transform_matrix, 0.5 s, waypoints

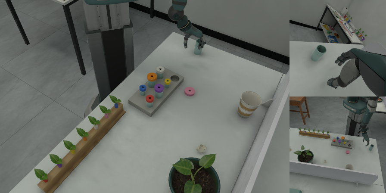R 172 417 117, 0 0 -100, 29 96 0, 57, tips 15 11 125, 24 82 126, 7 83 125. Base. Camera 1124 -114 938, -62 17 -76, 26 97 0
matrix: -0.956 0.295 -0.002 0.172 0.295 0.956 -0.003 0.417 0.001 -0.003 -1.000 0.117; gripper: 0.057; thumb: 0.015 0.011 0.125; index: 0.024 0.082 0.126; middle: 0.007 0.083 0.125
base: 0.000 0.000 0.000

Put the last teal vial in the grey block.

matrix: -0.992 0.125 -0.009 0.103 0.125 0.992 -0.002 0.494 0.009 -0.003 -1.000 0.109; gripper: 0.056
